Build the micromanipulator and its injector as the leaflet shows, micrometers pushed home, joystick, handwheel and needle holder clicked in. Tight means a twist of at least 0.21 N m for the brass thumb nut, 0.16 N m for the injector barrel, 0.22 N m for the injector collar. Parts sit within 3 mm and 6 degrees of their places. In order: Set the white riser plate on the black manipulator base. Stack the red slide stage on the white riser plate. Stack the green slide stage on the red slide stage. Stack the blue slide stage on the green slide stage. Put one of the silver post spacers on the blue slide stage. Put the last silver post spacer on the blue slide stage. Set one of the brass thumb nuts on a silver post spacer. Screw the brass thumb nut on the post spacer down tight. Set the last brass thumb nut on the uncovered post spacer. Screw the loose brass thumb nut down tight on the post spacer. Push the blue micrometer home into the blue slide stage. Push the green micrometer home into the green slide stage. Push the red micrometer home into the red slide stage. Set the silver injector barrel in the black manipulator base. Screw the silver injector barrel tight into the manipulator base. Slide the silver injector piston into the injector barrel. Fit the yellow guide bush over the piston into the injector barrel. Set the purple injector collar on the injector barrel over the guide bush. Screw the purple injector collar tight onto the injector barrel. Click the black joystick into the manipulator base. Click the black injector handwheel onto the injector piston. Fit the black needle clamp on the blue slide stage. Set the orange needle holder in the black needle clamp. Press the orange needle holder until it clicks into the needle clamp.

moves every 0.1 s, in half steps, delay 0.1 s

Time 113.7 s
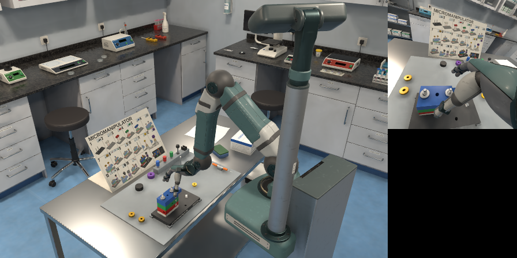C529 R470737559463591483457499590085t515496624i524594626m506597625e522606532

R434450481513466484500t500513500i500489499m500487500
R394486468521446476500t500512500i500489500m500487501
R374532464524440475500t500513500i500488500m500488500
R375566462522444479500t500513500i500489500m500488500
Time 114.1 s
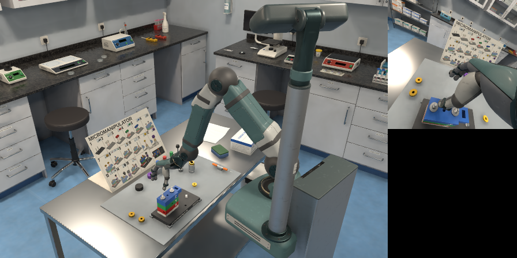C529 R450737554484598487428497569054t515512624i524580625m506582625e518606525

R386586462521448481500i500495500m500495500
R396594465520450483500t500503500i500496500m500495500
R413592470518458488500t500498500i500499500m500499500
R435586475515468491500t500502500i500497500m500497500
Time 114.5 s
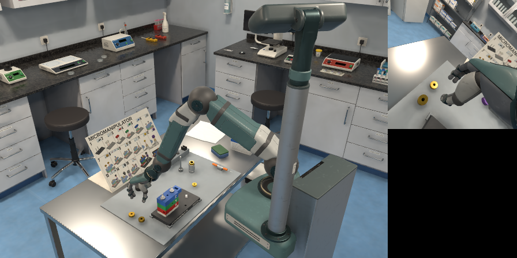C529 R431756548499600498409500542044t515517624i524575625m506576625e502625524

R467560486509482495500t500502500i500499500
R490536493t500504500i500498500
R499518497t500501500i500501500
R501512498501500503500
